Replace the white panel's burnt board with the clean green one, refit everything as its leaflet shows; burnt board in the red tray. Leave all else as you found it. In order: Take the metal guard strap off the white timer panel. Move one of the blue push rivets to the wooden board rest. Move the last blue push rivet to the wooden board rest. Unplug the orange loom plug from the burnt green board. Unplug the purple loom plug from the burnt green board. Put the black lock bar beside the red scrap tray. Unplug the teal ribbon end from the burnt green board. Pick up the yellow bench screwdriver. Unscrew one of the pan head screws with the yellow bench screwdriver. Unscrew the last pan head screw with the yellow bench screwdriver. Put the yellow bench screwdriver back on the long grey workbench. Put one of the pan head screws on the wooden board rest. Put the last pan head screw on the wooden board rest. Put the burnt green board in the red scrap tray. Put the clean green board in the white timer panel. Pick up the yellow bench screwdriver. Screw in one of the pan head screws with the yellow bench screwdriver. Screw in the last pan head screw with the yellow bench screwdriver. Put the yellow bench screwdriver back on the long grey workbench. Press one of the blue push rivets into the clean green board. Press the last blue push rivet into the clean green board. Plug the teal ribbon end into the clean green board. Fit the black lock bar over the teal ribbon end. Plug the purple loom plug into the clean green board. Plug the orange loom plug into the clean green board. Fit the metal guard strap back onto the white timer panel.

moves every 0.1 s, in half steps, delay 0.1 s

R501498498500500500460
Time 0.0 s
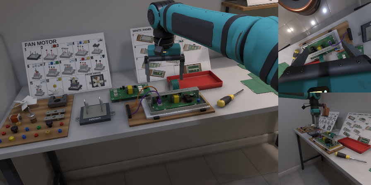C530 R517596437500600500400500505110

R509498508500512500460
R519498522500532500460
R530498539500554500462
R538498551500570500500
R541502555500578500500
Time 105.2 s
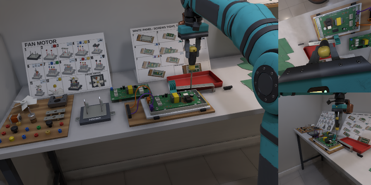C530 R549589472500600497400500495031

R503496497500636500500
R503496497500636500500
R503498497500636500500
R503498495499636498500
R501498496499638498500
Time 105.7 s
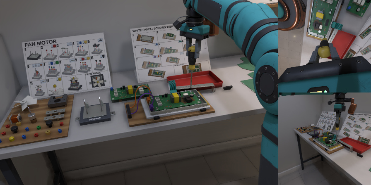C530 R549589472497600498443500582031

R501498496500638500500
R501498496500638500500
R501496496500636500500
R501496496500634500500
R499504498500600500500
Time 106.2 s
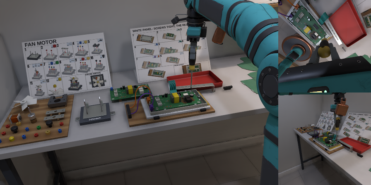C530 R549589472497600501540500592031

R501512498
R501512498498484501500
R501508498501424502500
R502502499500384500500
R500500500500368500500
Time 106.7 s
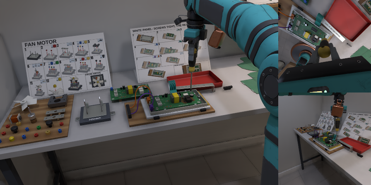C530 R550591472497600501547501588031

R500500500500364500500
R500500500500362500500
R500500500500362500500
R498500501500362500500
R498500499500362500500
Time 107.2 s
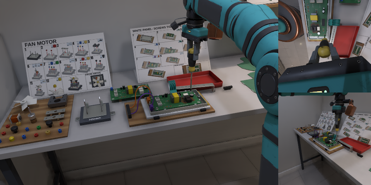C530 R549591472498600498450501587031

R498500499500362500500
R499500496501362502500
R499500496501362502500
R499500496501362502500
R497500497500362500500
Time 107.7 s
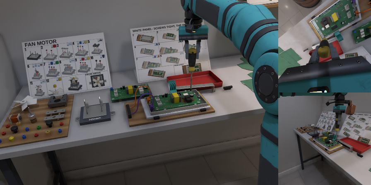C530 R549591472500600497400500503031

R499500496498362501500
R499500496498362501500
R501500496498362501500
R500500494498362501500
R500500494498362501500
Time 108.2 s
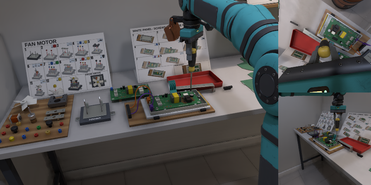C530 R548591472503600499446501416031

R501500496498362501500
R503500495498362501500
R503500495498362501500
R503500495498364501500
R503500495500364500500
